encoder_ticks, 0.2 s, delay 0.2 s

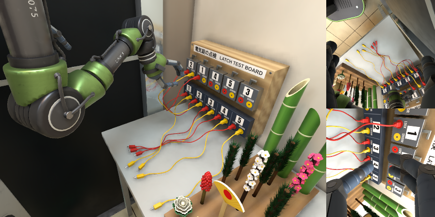R joints 30 -14 125 -14 -103 24, 369 -493 1066, 34 -74 -59, 41 -45 80, 22, tips 0 -20 145, 12 19 147, -12 20 147. L joints -60 -2 140 -25 -94 -144, 309 -91 1183, 8 -21 -97, 96 -26 14, 126, tips 0 75 145, 12 -74 147, -12 -74 147. Torso joints 797. Base. Camera -282 -404 1370, 83 -4 -56, -5 -100 0
2387,1888,3470,1883,881,2322,22,0,-20,145,12,19,147,-12,20,147,1368,2027,3638,1768,980,408,126,0,75,145,12,-74,147,-12,-74,147,797,0,0,2048

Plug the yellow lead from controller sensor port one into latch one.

2483,1842,3400,2099,870,2779,22,0,-20,146,12,19,147,-12,20,147,1368,2027,3637,1768,980,408,126,0,75,145,12,-74,147,-12,-74,147,797,0,0,2048
